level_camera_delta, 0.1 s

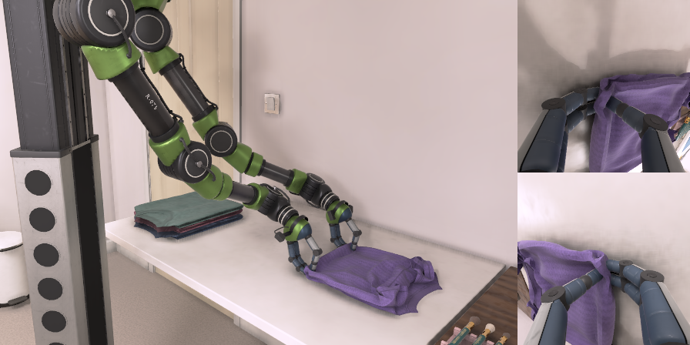R 153 570 1139, 33 88 -33, -68 47 57, 3, tips 0 -9 141, 12 10 145, -12 12 145. L 297 571 1285, 33 88 -33, 62 -47 -63, 4, tips 0 10 141, 12 -11 144, -12 -11 144. Base. Camera 590, 0 25 97, 100 -1 0

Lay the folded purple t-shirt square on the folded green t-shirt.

R501488499500500500497t500519490i500483493m500483493 L501486499500500500496t500483491i500515494m500515493 B500500500
